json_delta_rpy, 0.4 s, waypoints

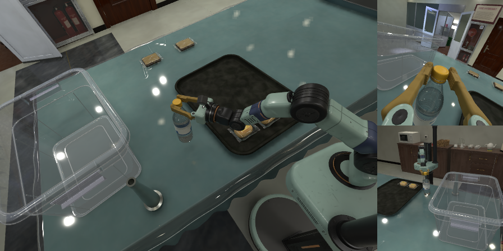R 482 377 262, 75 66 -1, 66 -75 1, 31. Camera 21 449 756, 58 -11 -81, -38 -91 -14

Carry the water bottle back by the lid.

{"arm": {"position": {"x": -41.1, "y": 41.0, "z": -16.0}, "rotation": {"roll": 0.2, "pitch": -0.4, "yaw": 6.2}, "grip": 0.28}}
